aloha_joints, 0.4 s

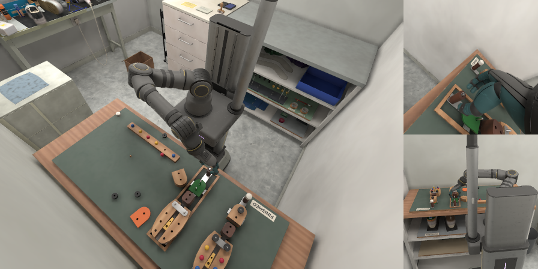R joints 45 75 100 123 -61 54 -14, 330 251 92, -4 0 -100, 0 100 0, 36, tips 13 15 104, 18 64 105, 4 64 105. Torso joints 524. Base. Camera 630 386 773, -49 -30 -82, -59 80 7
[0.793, 1.305, 1.743, 2.147, -1.069, 0.944, -0.243, 0.45, 0.013, 0.015, 0.104, 0.018, 0.064, 0.105, 0.004, 0.064, 0.105, 0.524, 0.000, 0.000, 0.000]

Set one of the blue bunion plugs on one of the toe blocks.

[1.123, 1.445, 1.798, 2.234, -1.024, 1.094, -0.488, 0.45, 0.013, 0.015, 0.104, 0.018, 0.064, 0.105, 0.004, 0.063, 0.105, 0.524, 0.000, 0.000, 0.000]
